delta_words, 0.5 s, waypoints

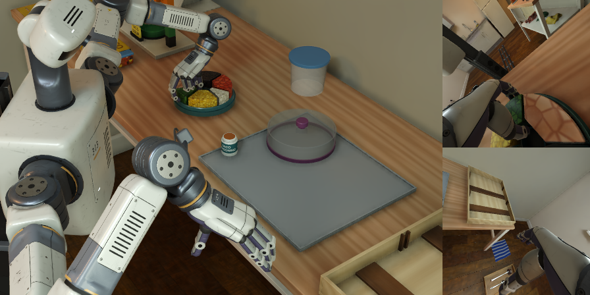R 11 823 825, 0 100 0, 100 0 -10, 96, tips 15 -12 123, 21 106 124, 4 106 125, -13 107 122, -28 104 102. L -111 1110 1786, 1 100 -3, 83 1 56, 64, tips 15 -5 125, 24 -84 126, 6 -84 125, -10 -43 57, -22 -41 51. Base. Camera 1156, 0 59 81, 100 1 0

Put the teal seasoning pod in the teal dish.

R right 0 L right 1 up 18 near 2 open 7t500502500i500495500m500494500r500501507l500502507 B500500500
